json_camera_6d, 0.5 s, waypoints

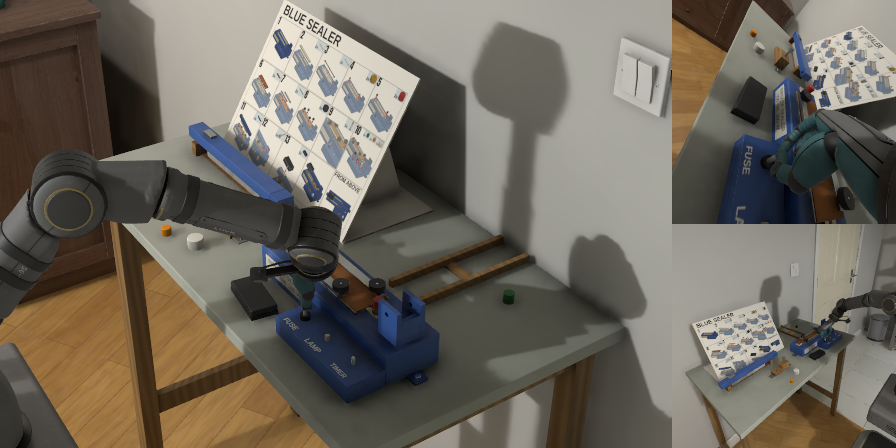R -44 117 1606, 1 84 54, -6 -54 84, 0, tips 15 34 89, 16 42 90, 6 36 58. Base. Camera 1018, 0 -84 -54
{"arm": {"position": [-0.044, 0.117, 1.606], "rotation": [-0.998, 0.037, -0.044, -0.057, -0.542, 0.838], "gripper": 0.000, "thumb": [0.015, 0.034, 0.089], "index": [0.016, 0.042, 0.090], "middle": [0.006, 0.036, 0.058]}, "base": [0.000, 0.000, 0.000]}

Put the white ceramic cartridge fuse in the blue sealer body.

{"arm": {"position": [-0.045, 0.133, 1.615], "rotation": [-0.998, 0.031, -0.048, -0.057, -0.539, 0.841], "gripper": 0.000, "thumb": [0.016, 0.048, 0.081], "index": [0.019, 0.029, 0.081], "middle": [0.006, 0.037, 0.053]}, "base": [0.000, 0.000, 0.000]}
